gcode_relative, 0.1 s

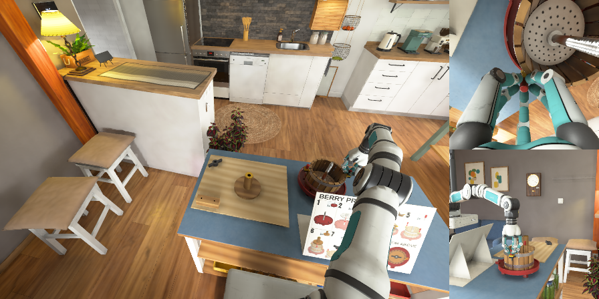R 728 -327 157, -1 -1 -100, 99 -17 -1, 19, tips 0 -18 145, 17 -5 145, 10 14 145, -10 14 145, -16 -5 146. Base. Camera 25 200 877, 71 13 -69, 18 -98 0

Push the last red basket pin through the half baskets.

G91 G1 X-0.6 Y0.9 Z9.3 A0.0 B0.0 C0.0 S42.6
M100 (thumb) 0.0 -3.3 -0.1
M100 (index) 2.9 -1.1 0.2
M100 (middle) 2.1 2.5 0.1
M100 (ring) -2.1 3.0 0.2
M100 (little) -2.4 -0.7 0.1
